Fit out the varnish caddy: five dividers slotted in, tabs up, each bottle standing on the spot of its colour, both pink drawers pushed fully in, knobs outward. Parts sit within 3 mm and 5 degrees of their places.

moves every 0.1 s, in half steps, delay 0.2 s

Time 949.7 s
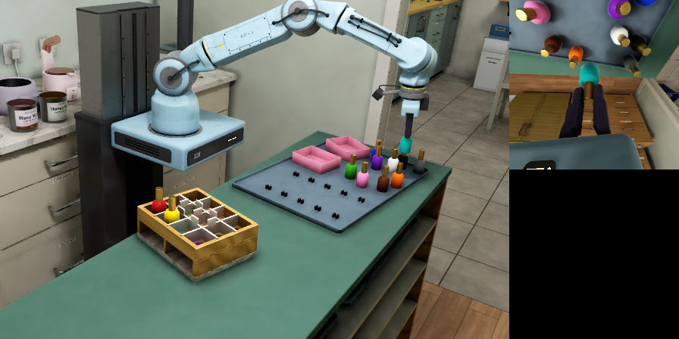C524 R611623600507600498531500595014e537557638

R418496430501520502500
R416496431501522502500
R416496431500522500500
R418496432500520500500
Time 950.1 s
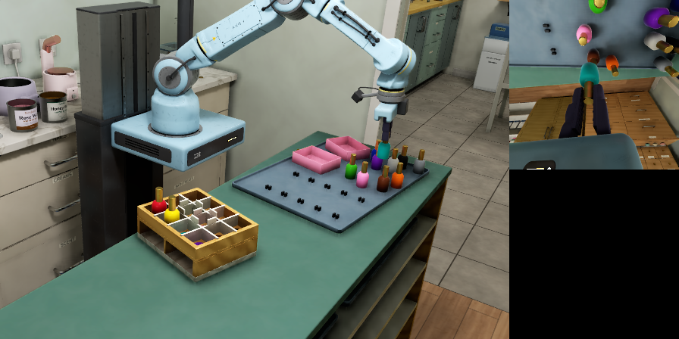C524 R593623585507600497544499590014e528546633

R418494432500522500500e472478479
R418494432500522500500
R418496432498522501500
R416496431498520501500
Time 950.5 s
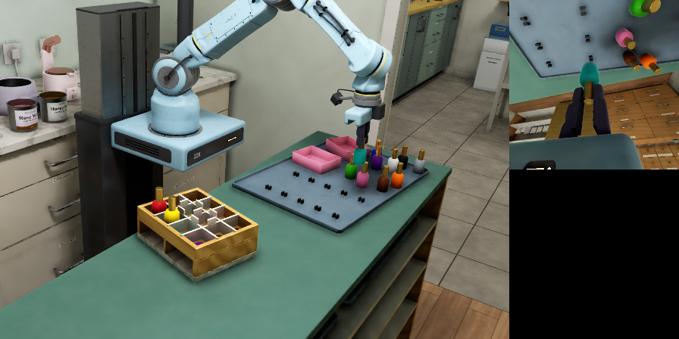C524 R575622570507600497559499581014e521540628

R418496432501520502500
R416496431501522502500
R418496432500522500500
R416496431500522500500
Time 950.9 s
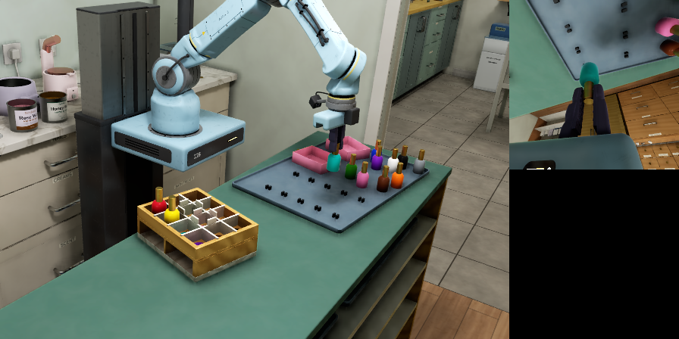C524 R557621555505600495571499571014e515536621

R418496430500522500500
R418496432500522500500e481504463
R418496432500520500500
R418496432500520500500
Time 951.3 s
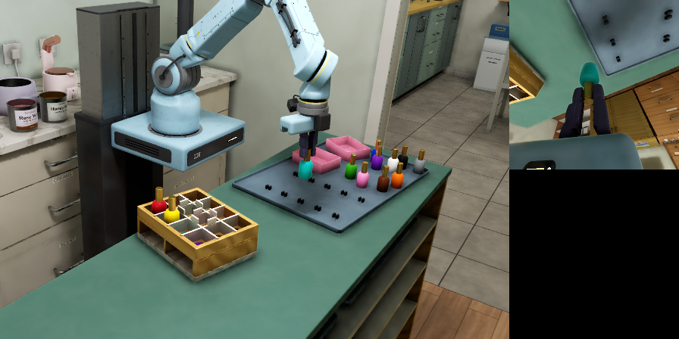C524 R539620540505600495581499558014e509535613

R417496432500522500500
R418496432498522501500
R418496432498522501500
R418496432500520500500
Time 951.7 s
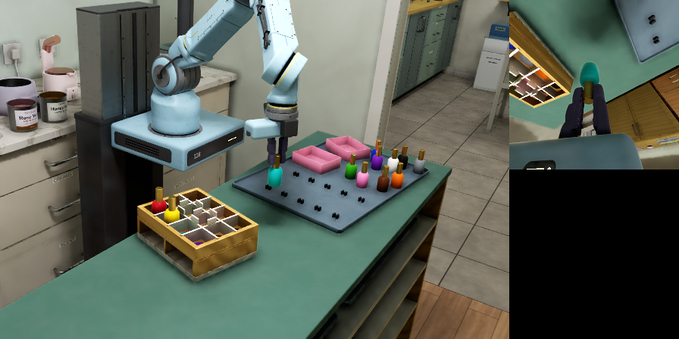C524 R521619526504600494590499544014e504537604

R417494432500520500500
R417496432500522500500
R417498432500522500500e469534446
R416496431500518500500e466538443
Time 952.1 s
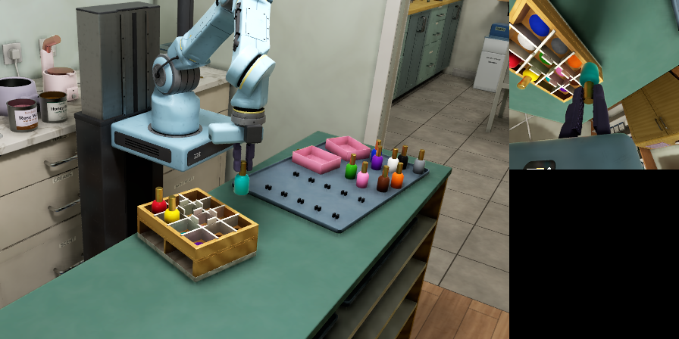C524 R503619511503600493596499530014e497541593

R421496433500512500500
R428502439498510501500
R441514450
R464522469500502500500
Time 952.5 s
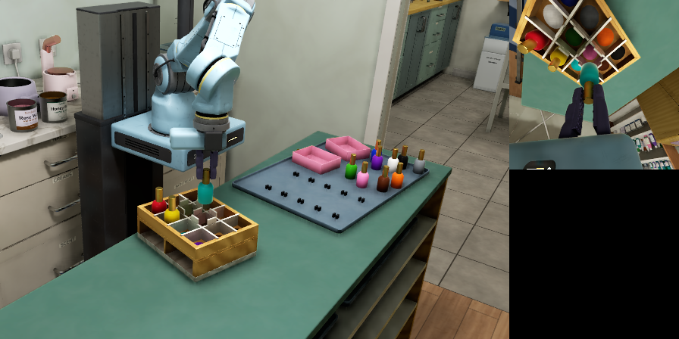C524 R485618496502600493598500518014e489549581

R483524485500502500500
R497520497
hold
hold
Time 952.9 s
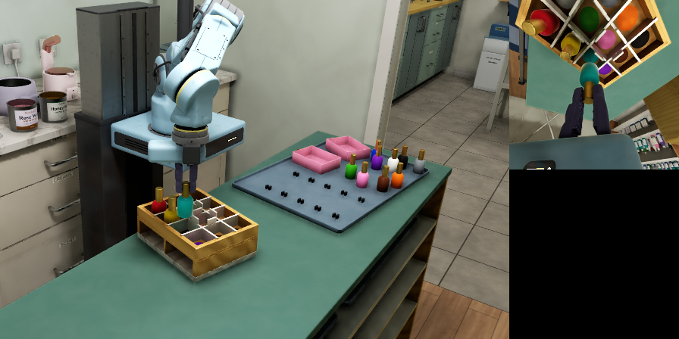C524 R478623490502600493599499515014e483555573

hold
R500516500
R500532500
R500546500
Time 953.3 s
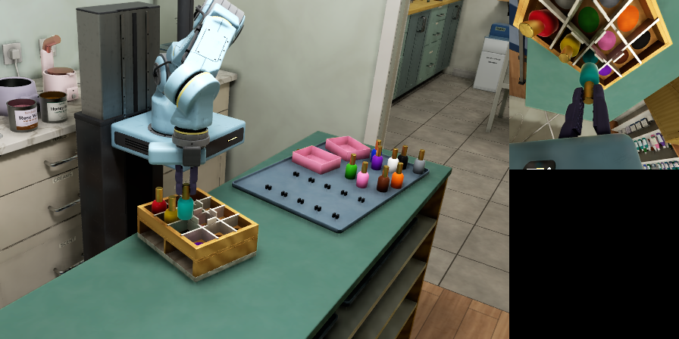C524 R478623490502600493599500515014e484555573

R501546502499500498500
R500536500
R500522500
R500510500
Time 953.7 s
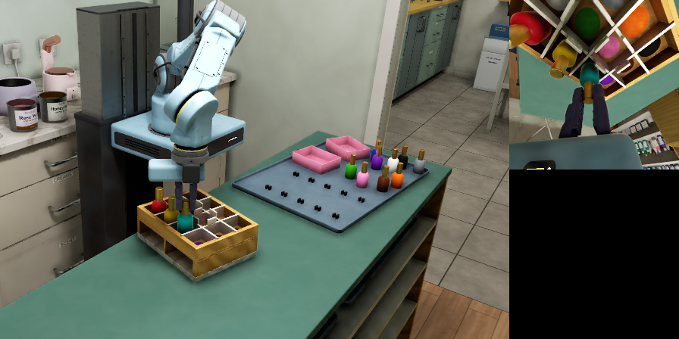C524 R478633491502600493599499516014e484558572

hold
hold
R500500500500500500512
hold
hold
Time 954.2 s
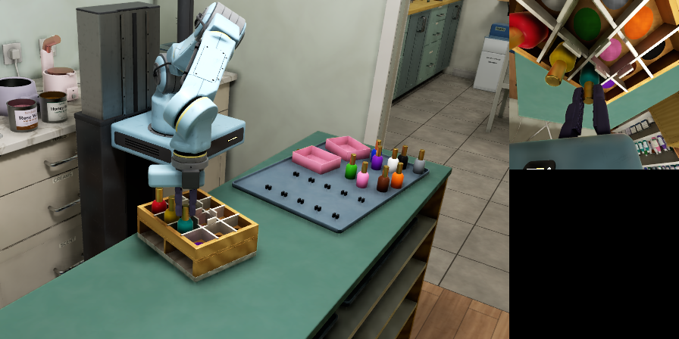C524 R478635491502600493599499515014e484559571

hold
R502492499
R503476501
R507458506
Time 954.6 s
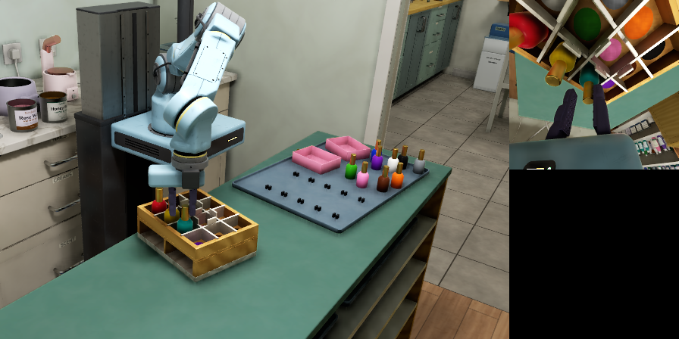C524 R478635491502600493599499515026e484559571

R515448516498498501500
R534456536500496500500
R555476562500492500500
R572494577501486502500e550454564
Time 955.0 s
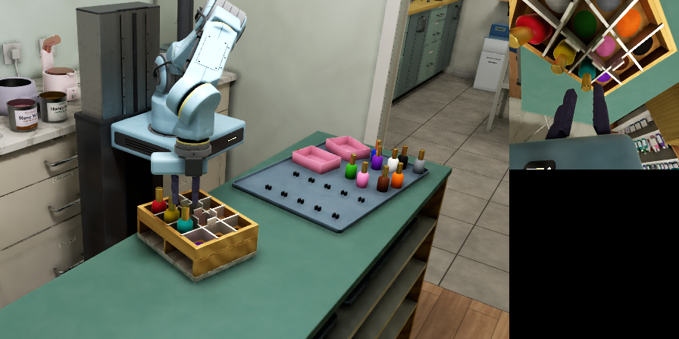C524 R480627492502600492599499516026e485554574

R577502583501482502500e549458567
R577504583502480499500e539462564
R574504582502476499500
R576504581501476502500
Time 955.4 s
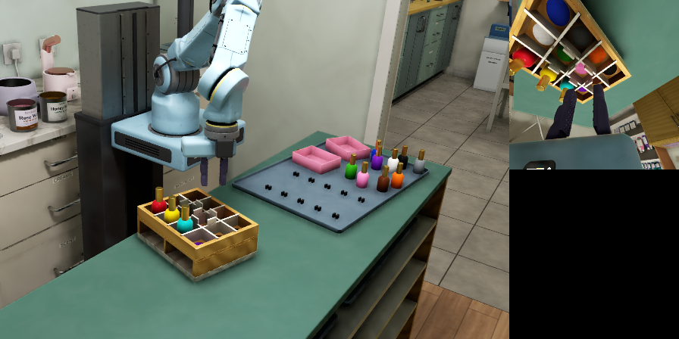C524 R494624507502600492597500525026e494545587

R577504583501476502500
R576502581502476499500
R574502580502476499500
R576504581500476500500
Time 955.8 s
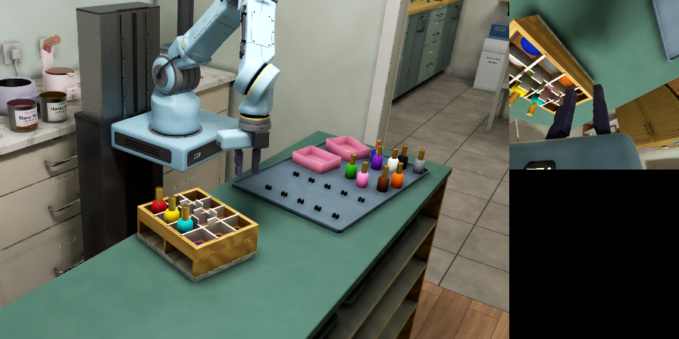C524 R511625525503600493591500542026e500537601

R576504581500476500500
R574504582503476501500e525488552
R577504583503476501500
R577504583500476500500
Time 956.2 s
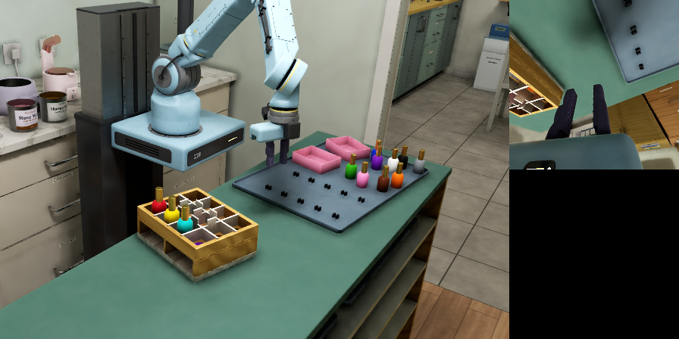C524 R529626545505600495581499559026e506532615

R577504583500476500500
R577504583500476500500
R576504581500474500500
R577502583500474500500
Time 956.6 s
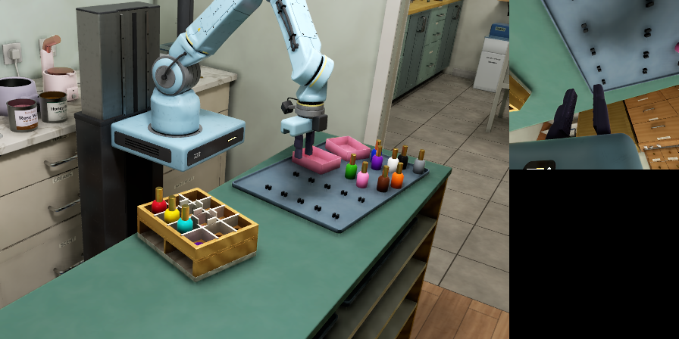C524 R543627561505600496570500571026e509531623

R576502581501476502500
R577504583501476502500e528512543
R577506583502476499500e528514543
R576504586502476499500
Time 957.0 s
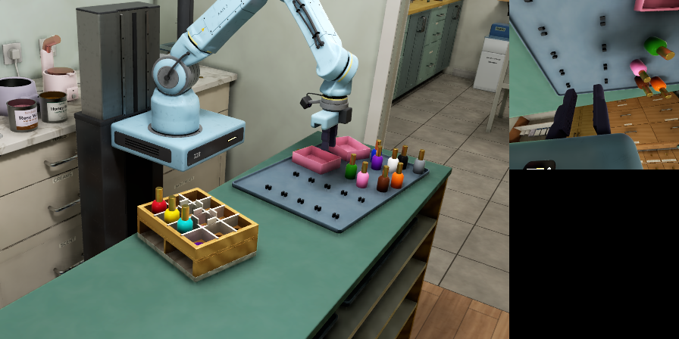C524 R560627579505600497556500583026e513531632

R574502580500476500500
R574504580500476500500
R577506583500478500500
R576504581500480500500
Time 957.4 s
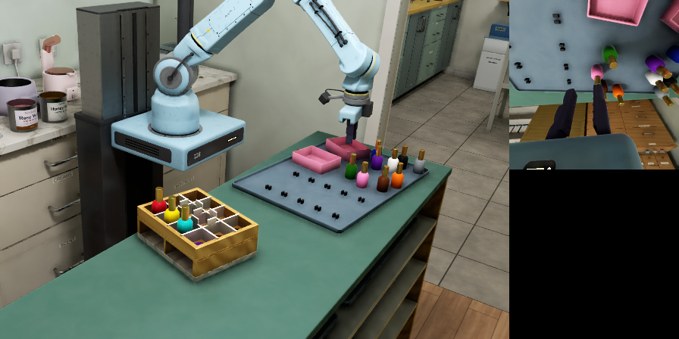C524 R576628596505600498539500592026e519534640

R577504583500482500500
R566508573500488500500
R554516560500492500500
R535524538
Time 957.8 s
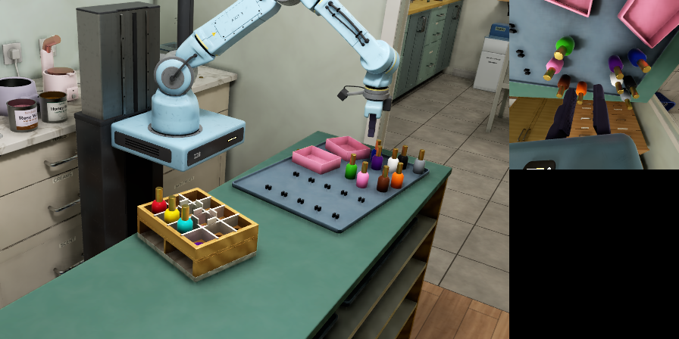C524 R595629616505600499524500597026e528542649

R516528519
R504522505
hold
hold
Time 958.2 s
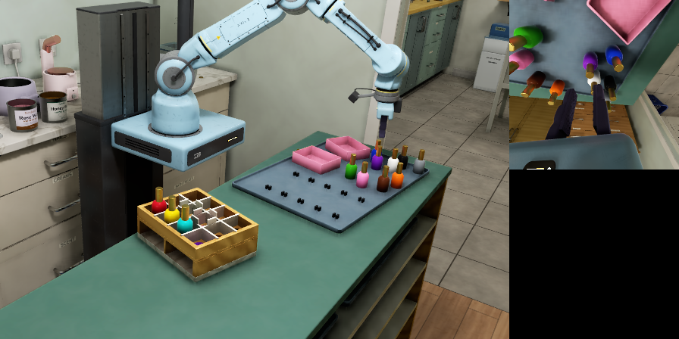C524 R601634624505600499521500598026e531546651

hold
hold
R500510500
R501520502
R501526502
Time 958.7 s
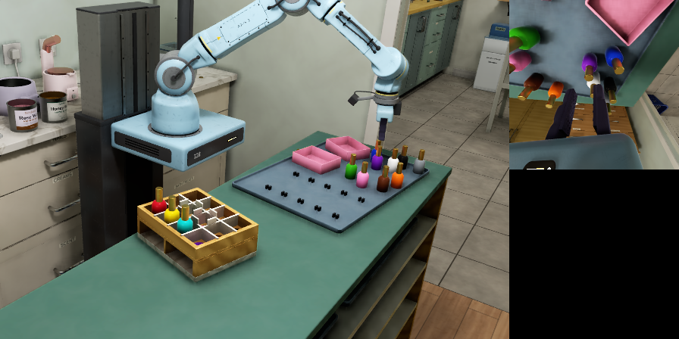C524 R601635624505600499521500598026e531546651

R500526500
R499530498e512516502
R501536497e513520501
R499532498e511516500
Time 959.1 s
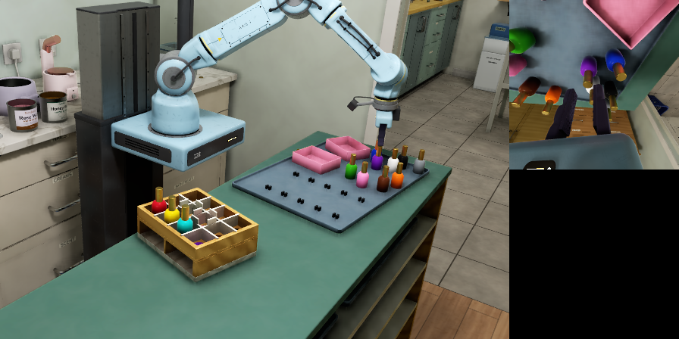C524 R601640624505600499522500598026e533549651

R499520498e506510500
hold
hold
R500500500
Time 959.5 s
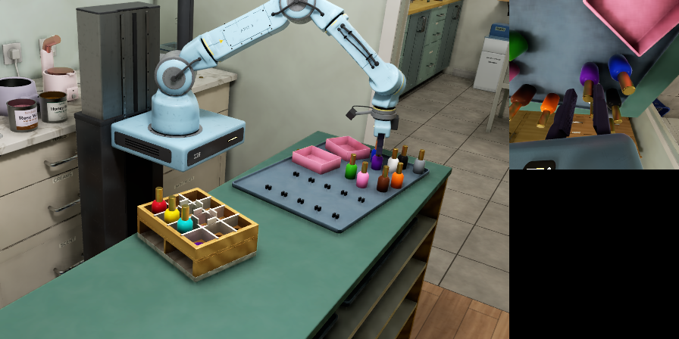C524 R601646623505600499522500598026e535552651

hold
R500500500500500500474
hold
hold
hold
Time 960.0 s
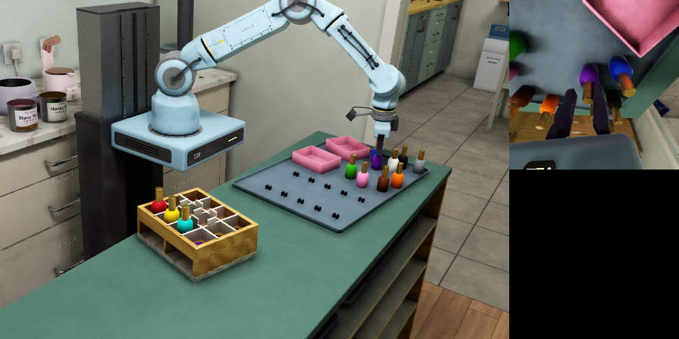C524 R601647623505600499522500598026e535552651

hold
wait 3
R500498500
R500484500
R499464498
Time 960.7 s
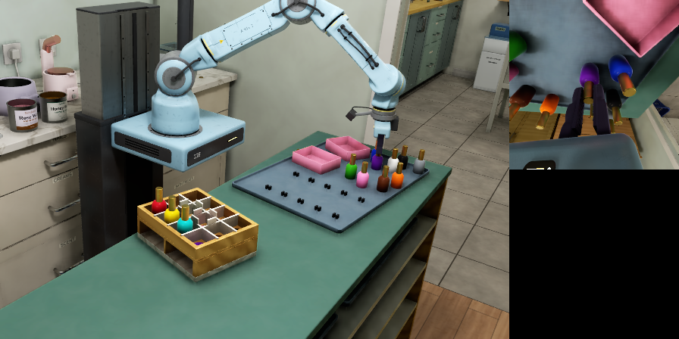C524 R601646623505600499522500598014e535552651

R496434495
R491414489
R474418467500502500500
R456438444501506502500
